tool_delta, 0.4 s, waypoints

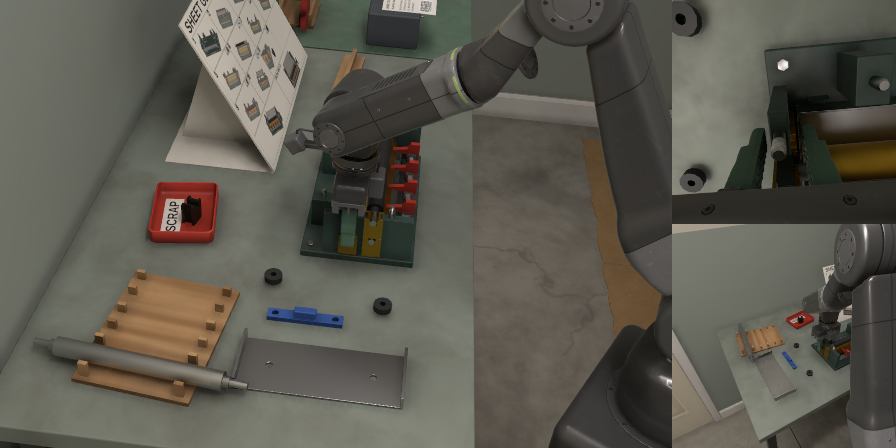R 62 849 1036, 0 100 0, 12 0 99, 30. Base. Camera 901, 3 63 78, 100 -5 0

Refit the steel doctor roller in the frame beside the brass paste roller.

R500500481500500500499 B500500500
